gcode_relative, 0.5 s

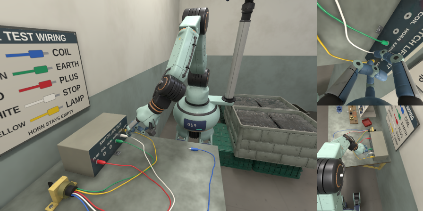R 464 -237 864, 0 -61 -79, -2 -79 61, 29, tips 0 29 102, 16 10 147, -16 10 147. Base. Camera 959 5 1204, -89 -24 -38, -26 97 -2

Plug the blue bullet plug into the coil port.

G91 G1 X-11.8 Y100.1 Z15.5 A-0.3 B0.2 C2.1 S29.1
